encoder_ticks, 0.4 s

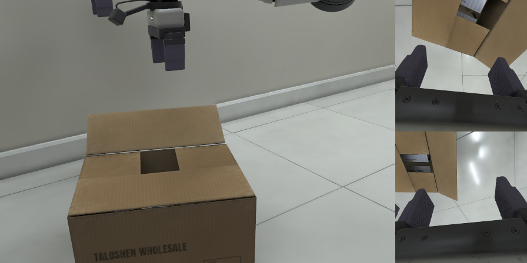R joints 60 9 -85 105 61 -97 94, 374 67 586, 0 0 -100, 0 -100 0, 94. L joints -16 45 -8 128 38 -98 31, 285 347 497, 0 2 -100, -1 -100 -2, 94. Torso joints 60. Base. Camera 496 1116 647, -31 -88 -37, -94 35 -3
2731,2145,1078,3245,2744,940,3112,94,1866,2558,1954,3506,2485,932,2399,94,60,0,0,2048

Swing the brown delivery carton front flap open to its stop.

2731,2144,1078,3244,2744,941,3112,94,1937,2516,1796,3439,2278,912,2410,94,60,0,0,2048
